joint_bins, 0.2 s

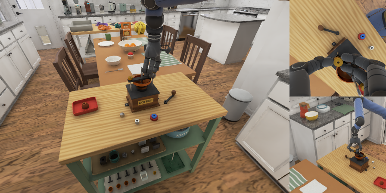R joints 125 23 -116 97 -76 31 11, 780 -78 173, -1 0 -100, -86 50 1, 19, tips 0 -22 158, 15 19 159, -15 19 159. Torso joints 497. Base. Head -3 38. Camera 143 -8 525, 79 -3 -62, -4 -100 0

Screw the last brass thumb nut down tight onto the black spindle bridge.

132 126 122 129 135 131 60 32 128 128 128 128 128 128 128 128 128 128 128 128 128 128 128
